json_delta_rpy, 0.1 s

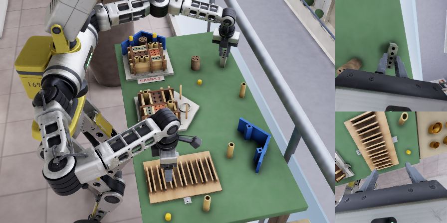R 413 -330 171, 0 0 -100, 20 -98 0, 76. L 608 374 61, 3 12 -99, 98 -21 0, 21. Base. Camera 487 -951 1112, -7 67 -74, 100 9 -2

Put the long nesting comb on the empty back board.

{"left": {"position": {"x": -1.3, "y": -1.6, "z": 10.9}, "grip": 0.00}}
